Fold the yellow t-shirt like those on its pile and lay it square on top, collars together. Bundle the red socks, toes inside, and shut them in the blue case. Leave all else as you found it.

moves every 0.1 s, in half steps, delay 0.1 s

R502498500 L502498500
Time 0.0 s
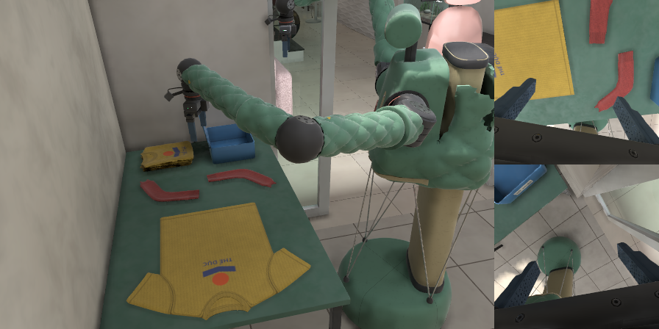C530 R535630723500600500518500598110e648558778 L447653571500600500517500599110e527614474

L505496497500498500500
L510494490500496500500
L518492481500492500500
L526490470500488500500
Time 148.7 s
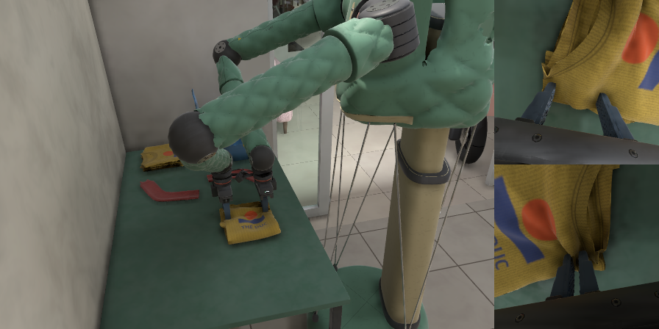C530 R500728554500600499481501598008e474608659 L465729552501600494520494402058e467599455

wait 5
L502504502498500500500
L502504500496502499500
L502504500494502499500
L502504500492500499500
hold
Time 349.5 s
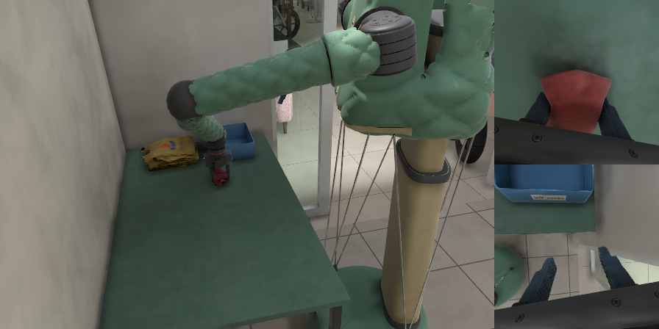C530 R521678703463592511465476591060e661667699 L455731614500600499599500515050e453601513

hold
L502498498500500500497
hold
L502500498500500500497
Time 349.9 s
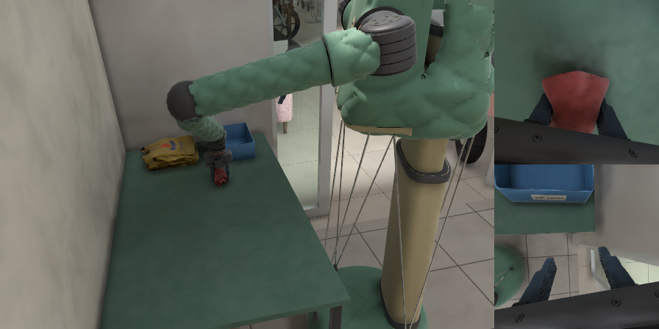C530 R521678703463592511465476591060e661667699 L455731614500600500599500515044e453601513

hold
L500498498
hold
L502498498500500500497
hold
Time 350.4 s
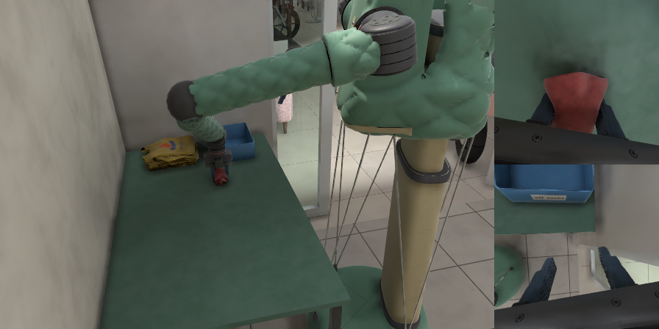C530 R521678703463592511465476591060e661667699 L455731614500600500599500515042e453601513

L502498498500500500497
hold
L500500498500500500497
hold
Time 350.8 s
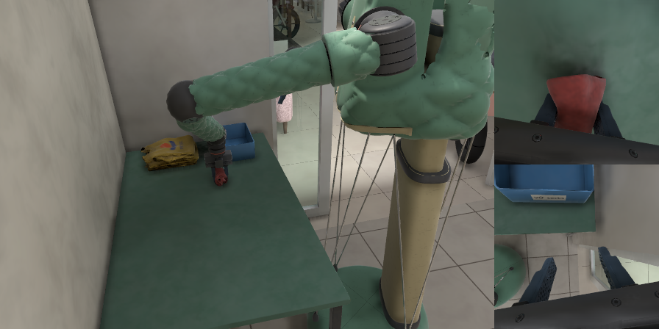C530 R521678703463592511465476591060e661667699 L455731614500600500599500515036e453601513

L502498498500500500497
hold
L500498498500500500497
hold
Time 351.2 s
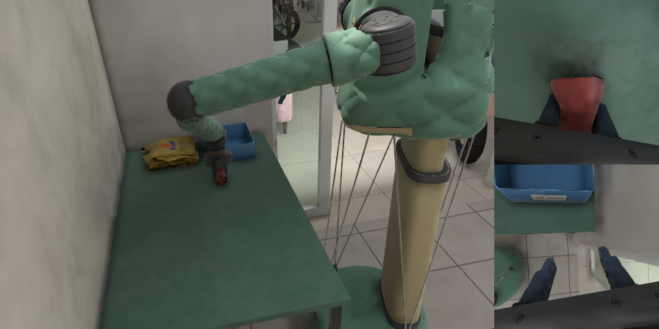C530 R521678703463592511465476591060e661667699 L455731615500600499599500515030e453601513

L502500498500500500497
L502498498
hold
hold
L502500498502500500497
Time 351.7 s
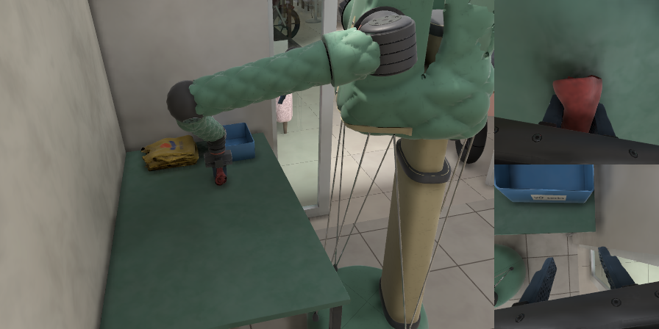C530 R521678703463592511465476591060e661667699 L455731615500600499599500515025e453601513

L502498498502500500496
hold
L500498498500500500497
hold
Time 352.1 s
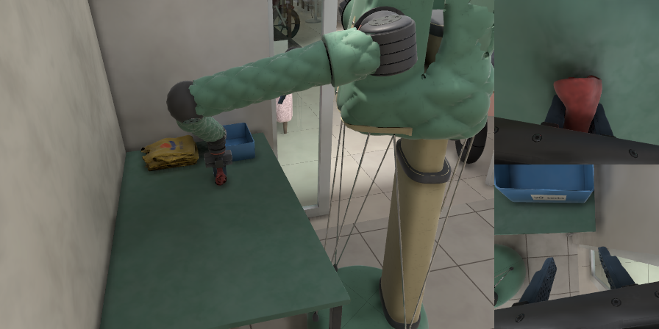C530 R521678703463592511465476591060e661667699 L455731615500600500599500515022e453601513

L502500498500500500497
hold
L503498496
hold
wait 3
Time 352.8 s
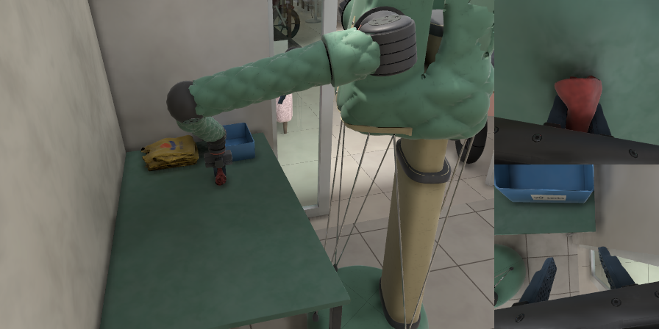C530 R521678703463592511465476591060e661667699 L455731614500600500599500515021e453601512

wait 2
L502494498
L502488498
L504480501
L506472501500502500500
L506464501
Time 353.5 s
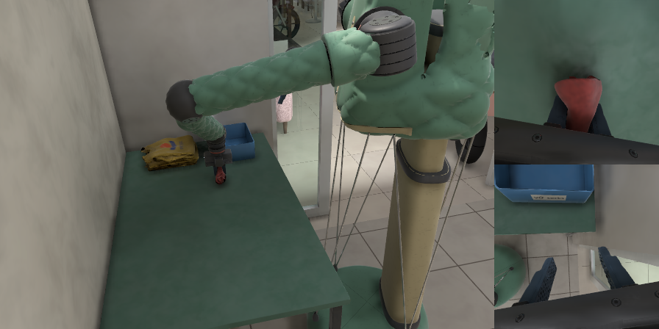C530 R521678703463592511465476591060e661667699 L455728615500600500599500515021e453599512

L506458501
L508454503e495474505
L510454504
L511454504
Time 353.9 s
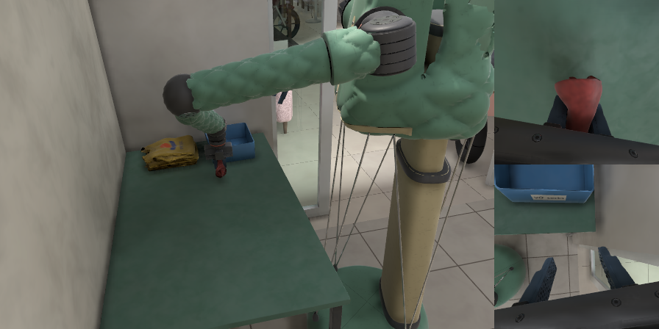C530 R521678703463592511465476591060e661667699 L457720615500600500599500514021e452593511

L510454504
L510456504
L511460504e497476508
L513462508
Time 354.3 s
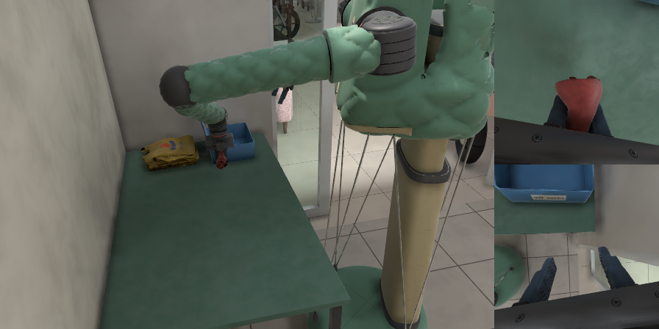C530 R521678703463592511465476591060e661667699 L459710617500600500599500514021e451587510

L516462513
L519460522
L521458528
L523460532
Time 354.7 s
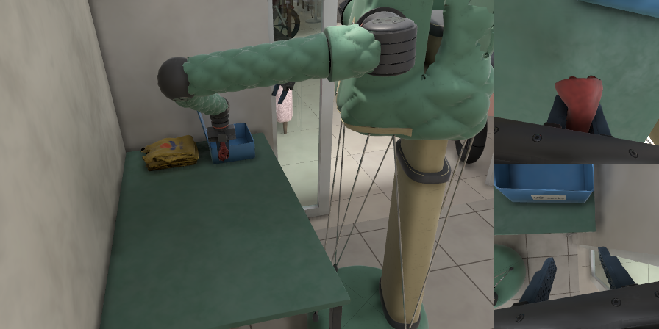C530 R521678703463592511465476591060e661667699 L462702621500600500599500514021e450583513

L522464536
L521466540500498500500e503488543
L519470542
L513478541
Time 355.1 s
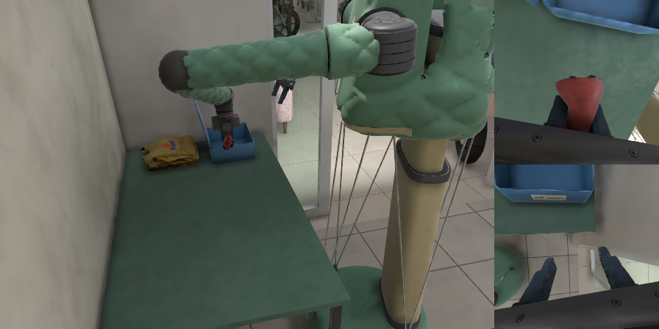C530 R521678703463592511465476591060e661667699 L466695630500600500599500515021e451579521

L513486541
L507490544500498500500
L504496545
L502498549e511514555
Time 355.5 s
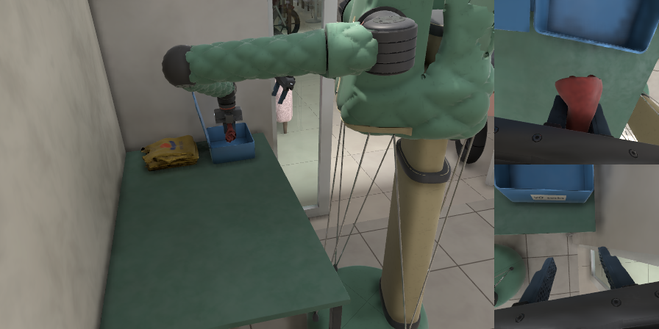C530 R521678703463592511465476591060e661667699 L468693640501600499599500516021e452581529

L501496553e512514557
L498496557502498500500e514518559
L499498555e515518555
L499498553
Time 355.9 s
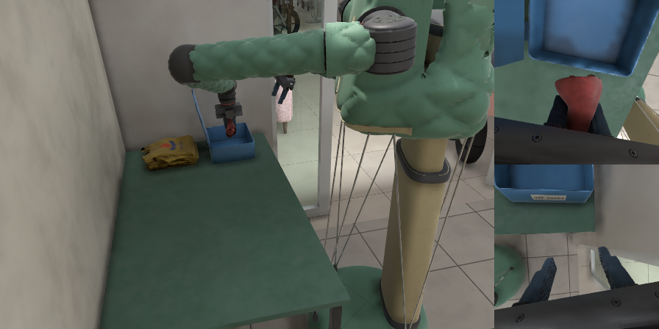C530 R521678703463592511465476591060e661667699 L467693653501600500599499517021e455583541

L497496550
L496496546
L495496540500498502500
L496502536
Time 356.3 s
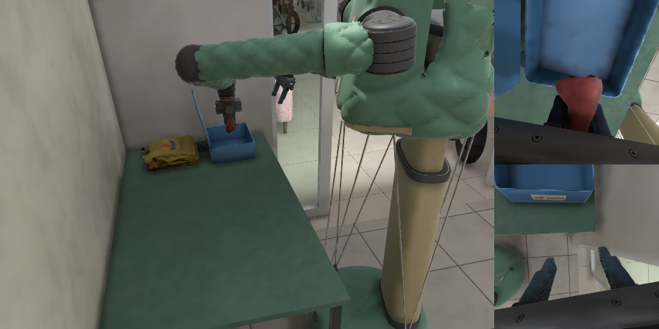C530 R521678703463592511465476591060e661667699 L466693664501600500599499517021e457586549

L496508534e518518546
L494514532
L495516530502498500500
L497518526
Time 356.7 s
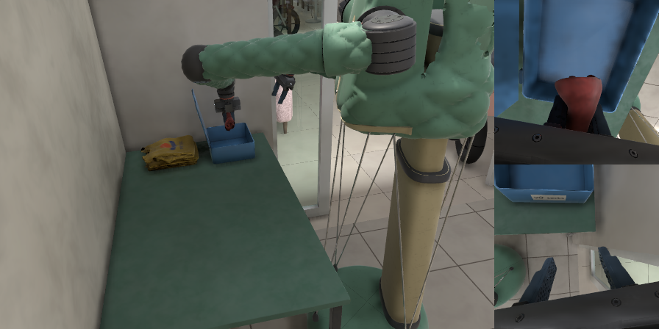C530 R521678703463592511465476591060e661667699 L465696672500600499598500518021e460589557

L498518522
L499514516
L499508508
L500502502
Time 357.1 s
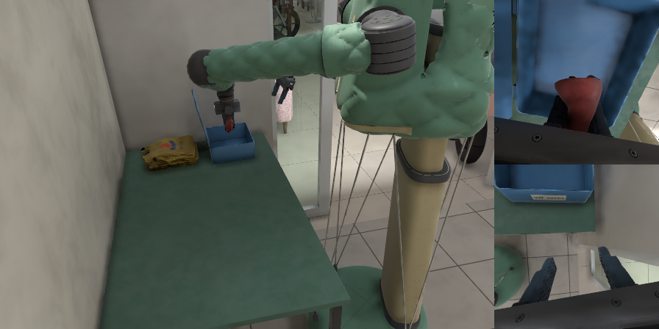C530 R521678703463592510465476591060e661667699 L464700676500600500598500519021e463593560

hold
hold
hold
L503500496500498500500
L503506496
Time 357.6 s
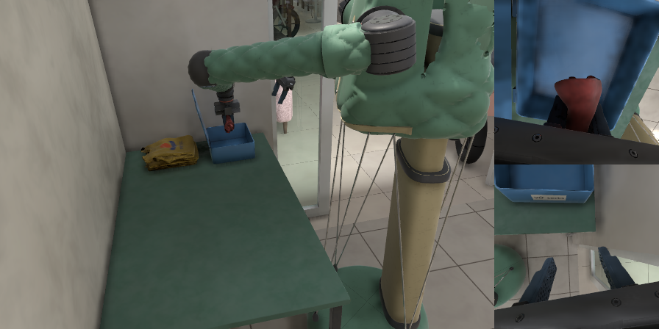C530 R521678703463592511465476591060e661667699 L464700677500600500598500519021e463593561

L503512496
L503518496
L503524494e510518514
L503526492
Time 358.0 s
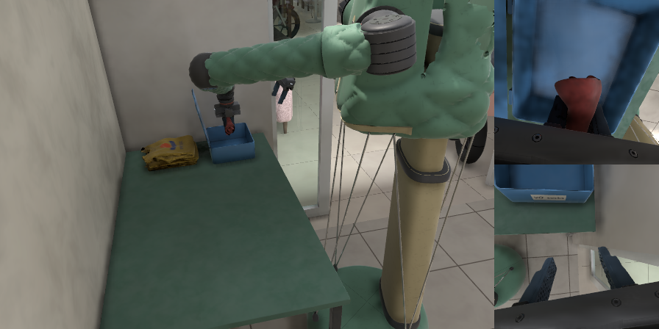C530 R521678703463592511465476591060e661667699 L464705676501600500598499519021e463596561

L503528492
L503532492
L506532491
L506532491
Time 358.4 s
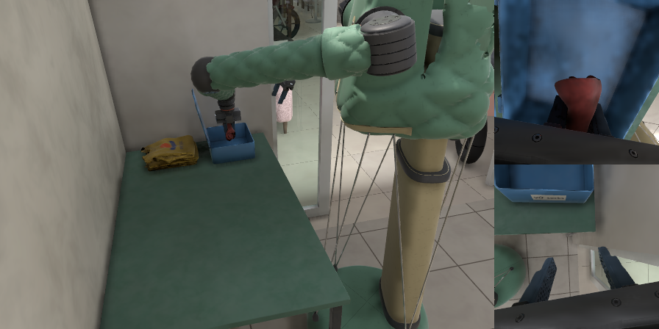C530 R521678703463592511465476591060e661667699 L464712675500600500598500519021e465601561

L503528492e513540504
L504528490e514556498
L504528489500498502500e513546494
L504526489
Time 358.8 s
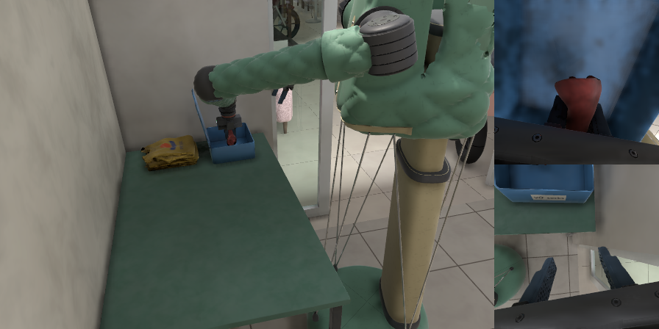C530 R521678703463592510465476591060e661667699 L465720673500600500598500520021e466609559

L504524489
L506524489
L504520487
L502514486
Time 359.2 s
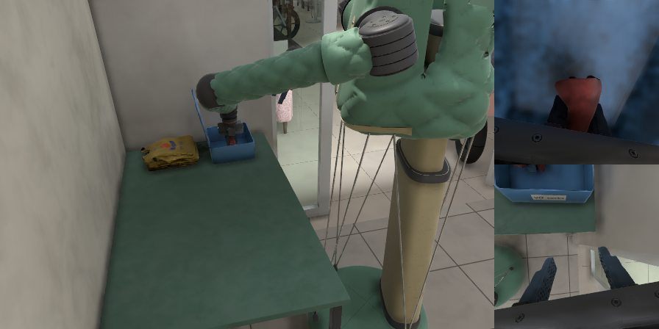C530 R521678703463592510465476591060e661667699 L466726671500600499598500520021e467613558

L502506486
L504504487
L504502487
L506502487
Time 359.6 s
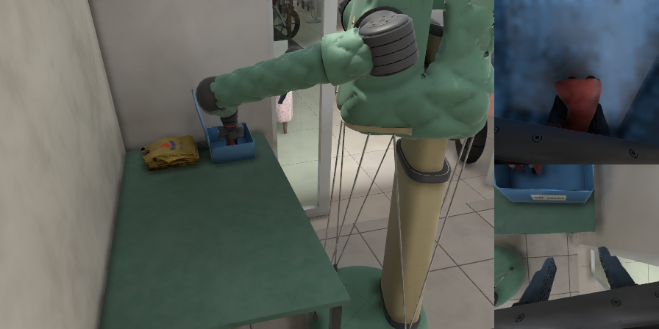C530 R521678703463592511465476591060e661667699 L466728669500600500598500520021e466613556

L504500487
L504500487
L504498487
L504498487
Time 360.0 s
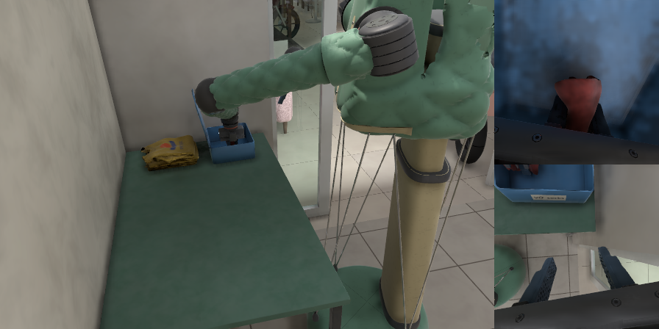C530 R521678703463592511465476591060e661667699 L467728666500600500598500520021e466614554

L502498490e503502505
L501498494e505502509
Le505504507
hold
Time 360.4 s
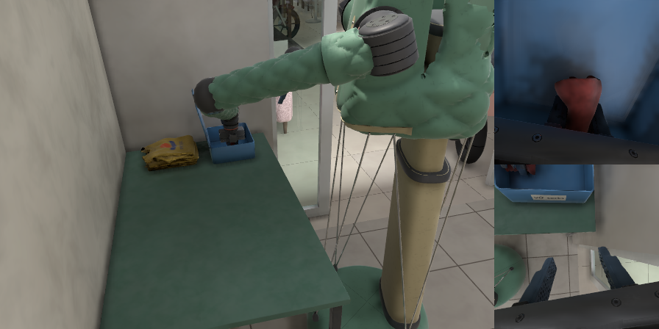C530 R521678703463592511465476591060e661667699 L467729665500600500598500520021e465613554

hold
hold
hold
L500500498502502500506
hold
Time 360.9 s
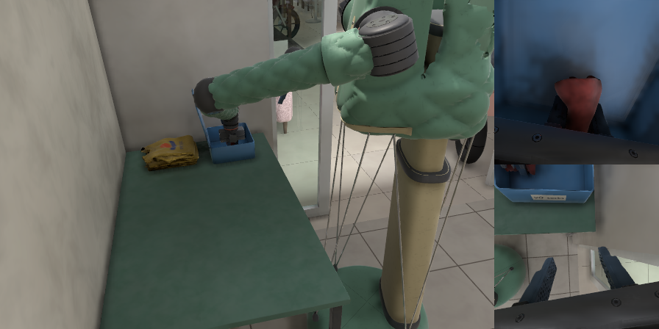C530 R521678703463592511465476591060e661667699 L467729665500600500598500519021e465613553

L503500496500500500516
L502498498
L502496498500500500511
hold
